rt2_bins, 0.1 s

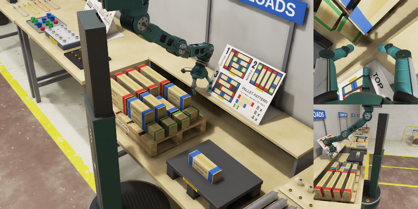R 496 171 273, 4 2 -100, 84 55 4, 76, tips 0 -42 152, 37 21 152, -47 27 153. Base. Camera -377 -1626 1520, 27 78 -56, 94 -33 -1

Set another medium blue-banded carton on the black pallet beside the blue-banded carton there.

0 123 138 128 127 128 143 125 128 128 128 128 128 128 128 128 128 128 128 128
